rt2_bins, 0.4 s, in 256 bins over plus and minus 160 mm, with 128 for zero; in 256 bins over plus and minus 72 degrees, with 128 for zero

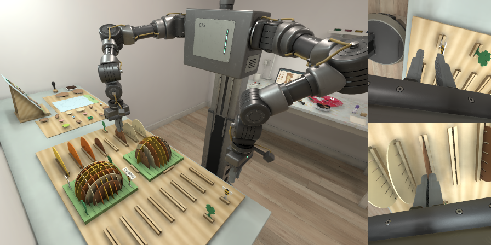R 530 -222 90, 0 0 -100, 100 0 0, 2. L 420 369 118, 0 0 -100, 100 0 0, 22. Base. Camera 913 555 613, -65 -58 -50, -69 73 5

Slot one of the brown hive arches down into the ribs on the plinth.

0 125 146 163 128 128 150 255 128 128 128 128 128 128 205 128 128 128
